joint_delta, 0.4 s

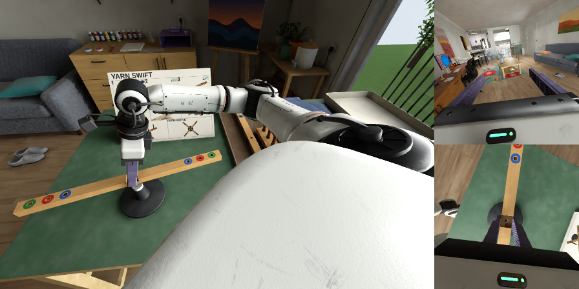R joints 66 48 -64 106 -103 83 -2, 496 -167 115, 18 26 -95, 82 -57 0, 32. L joints -43 19 134 102 -67 89 -39, 2 657 388, 90 42 -7, 42 -91 0, 128. Torso joints 345. Base. Head -55 44. Camera 117 -67 538, 41 -59 -69, -82 -57 0

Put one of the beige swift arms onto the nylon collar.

R496502499502497496501468 L500500500499500500500500 B500500500 E501500
